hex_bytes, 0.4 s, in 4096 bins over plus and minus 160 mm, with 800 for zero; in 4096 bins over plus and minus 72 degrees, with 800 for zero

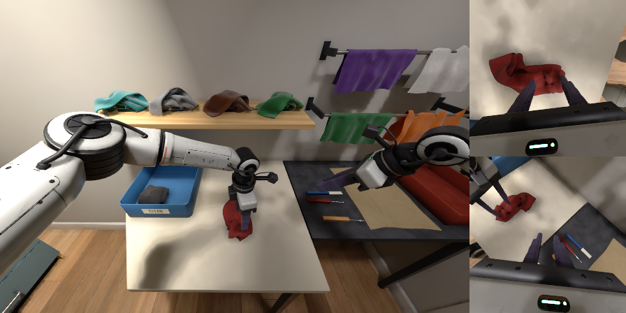R 289 376 340, -33 85 41, 79 1 62, 30. L 26 519 314, 0 100 0, 21 0 -98, 66. Base. Head 0 38. Camera 577, 0 61 79, 100 0 0

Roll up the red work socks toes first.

800800800800800800C467EE8127F17FF801686273800800800800800
